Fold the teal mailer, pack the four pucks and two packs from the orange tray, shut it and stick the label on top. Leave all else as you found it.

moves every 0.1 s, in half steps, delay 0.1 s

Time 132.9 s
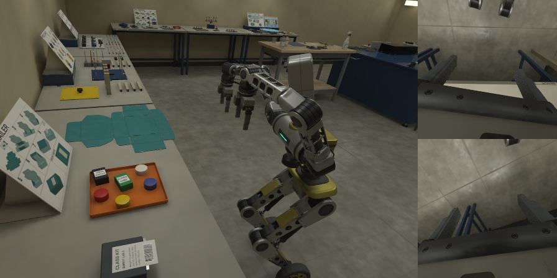C530 R535642590500600500517500401110e590602635 L546623505500600500517500401110e588583448

hold
R500498500 L500496500
R500490500e500490500 L500490500e500490500
R500478500e500478500 L500478500e500476500
R500468500e500466500 L500468500e500466500
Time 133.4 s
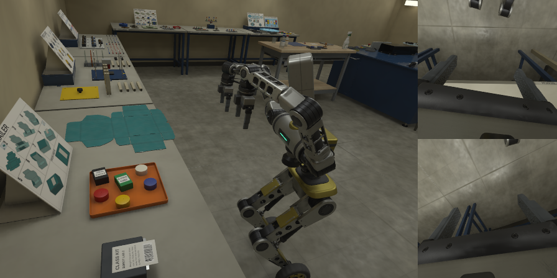C530 R535640590500600500517500401110e590600635 L546621505500600500517500401110e588580449

R500460500e500460500 L500460500e500462500
R500452500e501456498 L500452500e499458502
R500448500e501454498 L500450500e501458503
R500454500e501458498 L500454500e501458503
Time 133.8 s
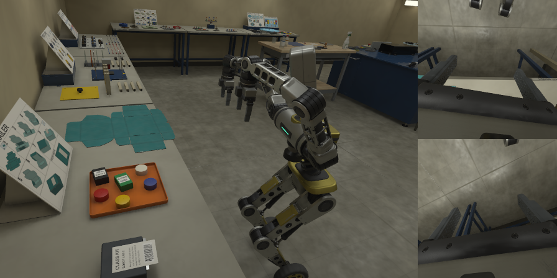C530 R535630590500600500517500401110e590590634 L546611505500600500517500401110e588571449

R500460500e500460500 L500460500e500460500
R500460500e500460500 L500460500e500460500
R500462500e500460500 L500462500e500460500
R500460500e500460500 L500460500e500460500
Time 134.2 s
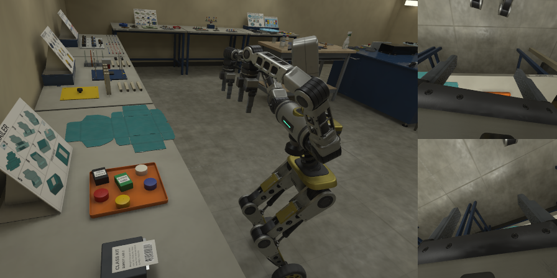C530 R535621590500600500517500401110e590581634 L546602505500600500517500401110e588563449

R500462500e500460500 L500462500e498460499
R500460500e500460500 L500460500e500460500
R500462500e500462500 L500460500e500460500
R500460500e500460500 L500460500e500460500
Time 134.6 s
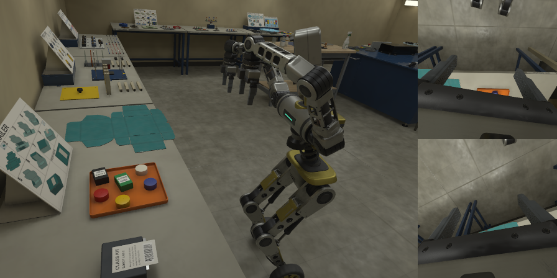C530 R535612590500600500517500401110e590573634 L546593505500600500517500401110e588554449

R500458500e500460500 L500460500e500460500
R500462500e500460500 L500462500e500460500
R500460500e500460500 L500460500e500460500
R500460500e500460500 L500460500e500460500
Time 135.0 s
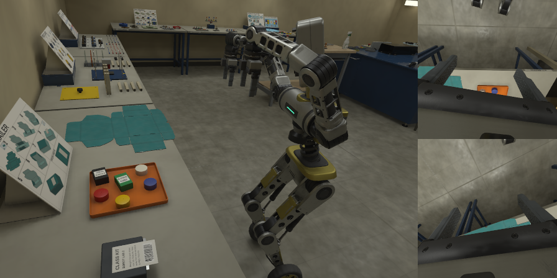C530 R535603590500600500517500401110e590564634 L546584505500600500517500401110e588545449

R500462500e500460500 L500460500e500460500
R500462500e500460500 L500460500e500460500
R500460500e500460500 L500460500e500460500
R500462500e499462502 L500464500e498460499
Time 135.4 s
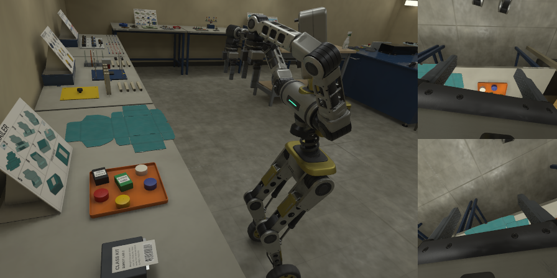C530 R535595590500600500517500401110e590555634 L546575505500600500517500401110e588536449

R500470500e498464504 L500470500e499460497
R500480500e498474504 L500480500e499470497
Re499488502 Le499486497
R500498500 L500498500
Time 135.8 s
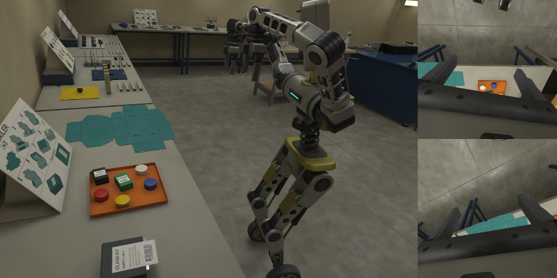C530 R535590590500600500517500401110e590549635 L546571505500600500517500401110e588530448

hold
hold
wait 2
B501500497
B504500490
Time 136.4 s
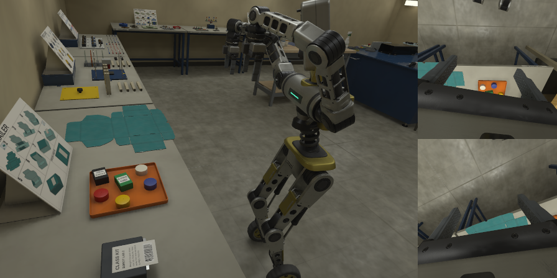C530 R535590590500600500517500401110e590549635 L546571506500600500517500401110e587530448

B508500481
B512500473
L497500501 B515499465
B519499458
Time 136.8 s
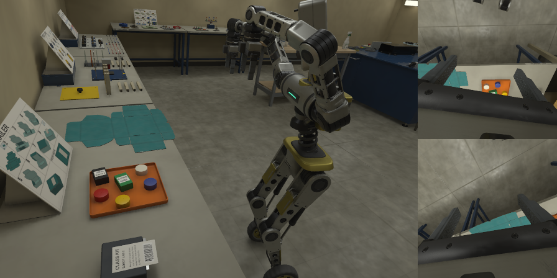C530 R535590596500600500510500401110e594549637 L541571510500600500510500401110e577530451

R501500503 B522499450
B524499444
B526499438
L501500503 B529498433
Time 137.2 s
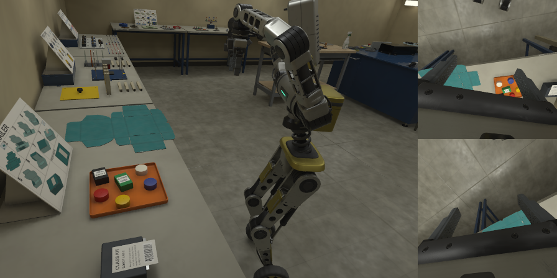C530 R538590609500600500495500400110e603550641 L530571524500600500495500400110e555530460

B531498428
B532498424
B533498421
R502500501 B534497419
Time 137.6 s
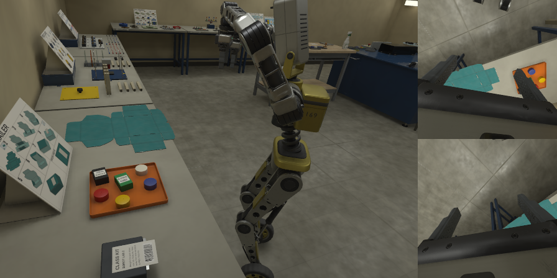C530 R546590626500600500473500404110e617550643 L519571545500600500472500404110e529530478

B535497418
B535497418
B535497419
B534498420
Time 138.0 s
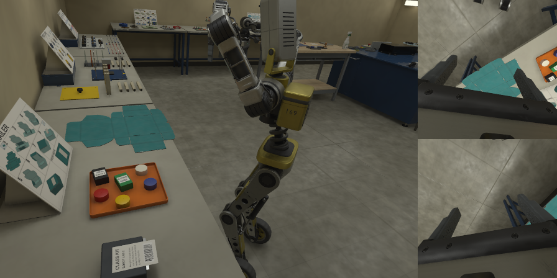C530 R559590643500600500450500414110e632550642 L513571571500600500449500414110e506530504

B533498422
B532498426
B530498430
B528498434
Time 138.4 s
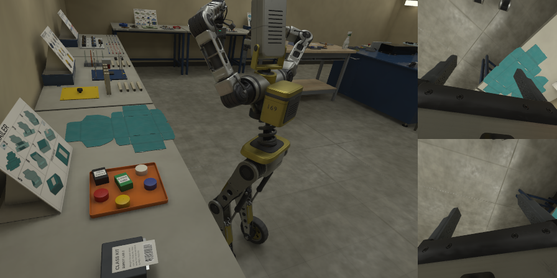C530 R575590656500600500431500428110e644550637 L513571596500600500431500428110e491530532

B526498439
B523499446
B520499453
R499498497 B517500460
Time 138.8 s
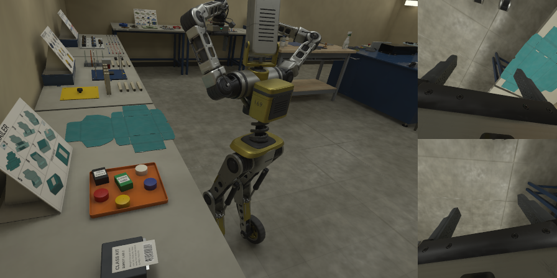C530 R588590663500600500419500441110e653550632 L517571615500600500419500441110e484530554

B514500467
R498500499 L498500499 B511500475
B507500484
R497500501 L499500497 B503500493
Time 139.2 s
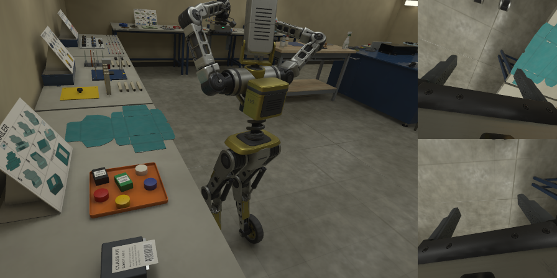C530 R595590665500600500414500449110e657550629 L520571624500600500414500449110e482530565

B504500503
B510500514
R499500502 B520500526
L496502504 B530501538
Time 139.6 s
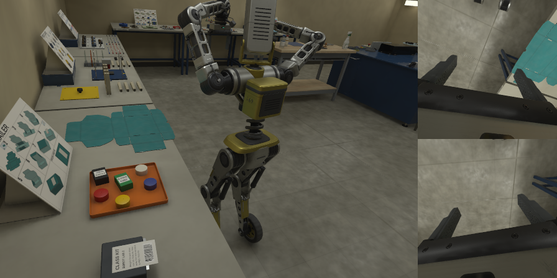C530 R591590668500600500415500447110e651549637 L517571625500600500415500447110e479530565

R496502503 B539502549
B546502559
L496500500 B551503566
R497500501 B555504571
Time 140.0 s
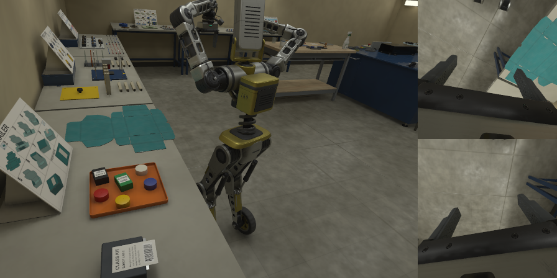C530 R562590685500600500425500434110e624549666 L496571631500600500425500434110e467530566

B558504575
B559504576
B558504575
R500500500 B555504572
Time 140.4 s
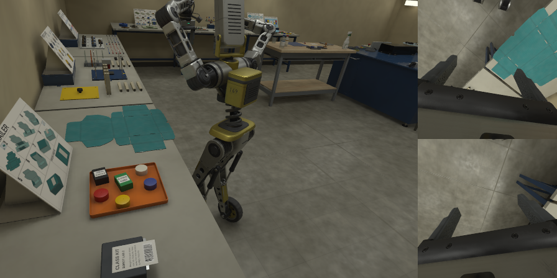C530 R517590701500600500441500419110e581549696 L464571634500600500441500419110e451530563

B551503567
B546503560
B539502551
B531501541
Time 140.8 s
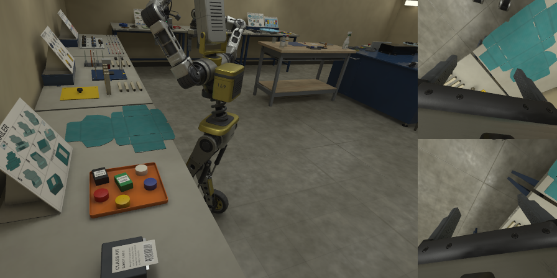C530 R476590707500600500458500409110e542549713 L437571630500600500458500409110e439530558

B522501529
R504498500 B512501517
R506498501 L504498502 B503500507
B497499509
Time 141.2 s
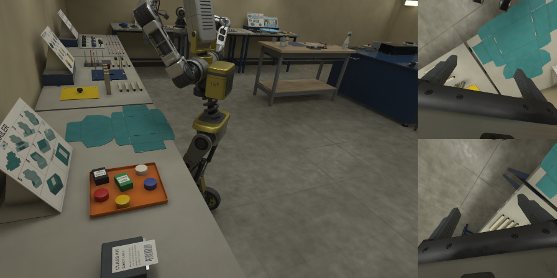C530 R459590706500600500466500406110e530549717 L427571626500600500466500406110e436530556

R504500500 B493499519
B490500532
R497500496 B487500543
L500500496 B484499553
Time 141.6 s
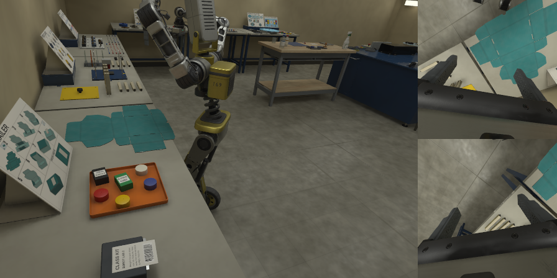C530 R456590701500600500472500404110e524549717 L429571620500600500472500404110e444530549

R500500500 B481499561
R500500500 B478499567
B477498572
B476498576
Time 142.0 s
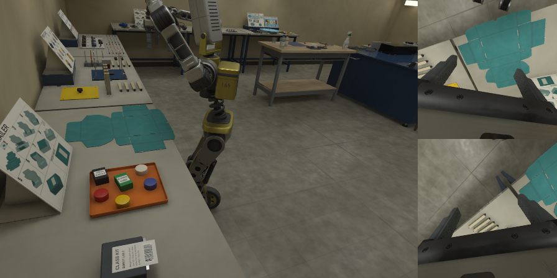C530 R446590687500600500491500400110e509549715 L436571602500600500491500400110e464530534

R500500500 B476498577
B476498576
B477498574
B478499570
